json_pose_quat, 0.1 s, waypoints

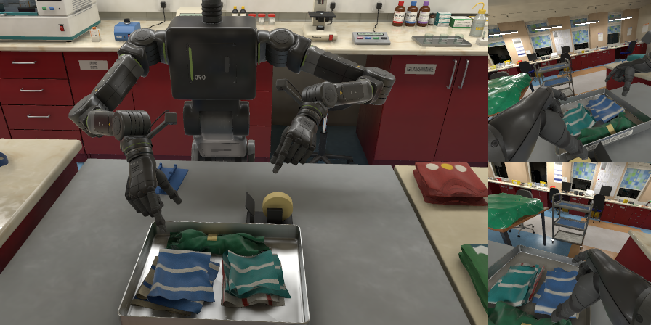R 673 -46 966, 14 49 -86, 99 -10 10, 72, tips 15 -13 123, 15 105 123, 6 43 74, -10 40 66, -21 39 59. L 536 189 1011, 29 -53 -80, -94 0 -34, 72, tips 15 12 123, 15 -105 124, 6 -44 74, -10 -40 66, -21 -39 60. Base. Camera 1395 132 1520, -86 -2 -51, -2 100 0
{"right": {"position": [0.673, -0.046, 0.966], "rotation": [0.136, -0.707, -0.657, -0.225], "gripper": 0.072, "thumb": [0.015, -0.013, 0.123], "index": [0.015, 0.105, 0.123], "middle": [0.006, 0.043, 0.074], "ring": [-0.010, 0.040, 0.066], "little": [-0.021, 0.039, 0.059]}, "left": {"position": [0.536, 0.189, 1.011], "rotation": [0.076, 0.636, -0.703, 0.309], "gripper": 0.072, "thumb": [0.015, 0.012, 0.123], "index": [0.015, -0.105, 0.124], "middle": [0.006, -0.044, 0.074], "ring": [-0.010, -0.040, 0.066], "little": [-0.021, -0.039, 0.060]}, "base": [0.000, 0.000, 0.000]}

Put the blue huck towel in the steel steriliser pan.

{"right": {"position": [0.653, -0.056, 0.976], "middle": [0.006, 0.043, 0.073]}, "left": {"position": [0.536, 0.188, 1.011], "middle": [0.007, -0.044, 0.073]}, "base": [0.001, -0.001, 0.000]}
